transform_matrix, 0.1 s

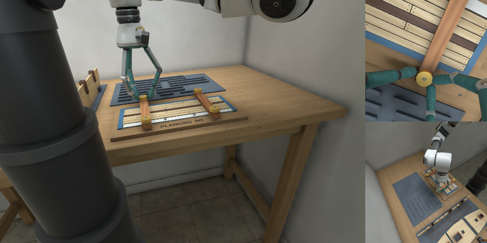R 342 -35 863, 0 0 -100, -15 99 0, 24, tips 0 -24 199, 6 14 197, -9 14 198. Base. Camera -201 -196 1070, 87 6 -49, 4 -100 -6
matrix: -0.988 -0.152 0.000 0.342 -0.152 0.988 0.001 -0.035 0.000 0.001 -1.000 0.863; gripper: 0.024; thumb: 0.000 -0.024 0.199; index: 0.006 0.014 0.197; middle: -0.009 0.014 0.198
base: 0.000 0.000 0.000

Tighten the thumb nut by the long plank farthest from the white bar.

matrix: -0.938 -0.346 -0.001 0.343 -0.346 0.938 0.001 -0.038 0.001 0.002 -1.000 0.863; gripper: 0.025; thumb: 0.000 -0.025 0.199; index: 0.008 0.013 0.197; middle: -0.011 0.013 0.198
